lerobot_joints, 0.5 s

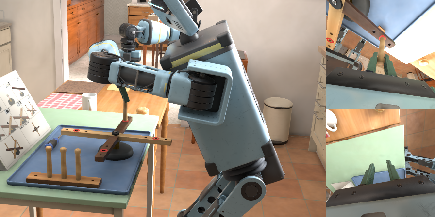R joints 151 79 -116 118 -80 95 -51, 400 -406 217, 0 1 -100, -100 1 0, 35. L joints 123 -8 -93 80 117 -80 -71, 365 -156 186, -30 -14 -94, 41 -91 0, 19. Torso joints 418. Base. Camera 46 1662 759, 8 -95 -32, -99 -10 4
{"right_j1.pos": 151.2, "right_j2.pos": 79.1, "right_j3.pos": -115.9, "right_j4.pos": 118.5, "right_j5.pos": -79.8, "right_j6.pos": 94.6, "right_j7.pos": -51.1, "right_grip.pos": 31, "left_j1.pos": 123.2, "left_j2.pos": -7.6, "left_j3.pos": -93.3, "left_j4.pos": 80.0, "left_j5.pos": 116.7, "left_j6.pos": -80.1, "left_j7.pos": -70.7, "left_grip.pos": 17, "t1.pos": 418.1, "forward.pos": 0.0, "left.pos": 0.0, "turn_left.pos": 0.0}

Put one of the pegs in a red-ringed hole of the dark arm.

{"right_j1.pos": 151.2, "right_j2.pos": 79.1, "right_j3.pos": -115.9, "right_j4.pos": 118.5, "right_j5.pos": -79.8, "right_j6.pos": 94.6, "right_j7.pos": -51.1, "right_grip.pos": 31, "left_j1.pos": 122.8, "left_j2.pos": -7.8, "left_j3.pos": -93.3, "left_j4.pos": 78.6, "left_j5.pos": 116.4, "left_j6.pos": -80.6, "left_j7.pos": -71.8, "left_grip.pos": 0, "t1.pos": 418.1, "forward.pos": -0.1, "left.pos": -0.1, "turn_left.pos": 0.0}
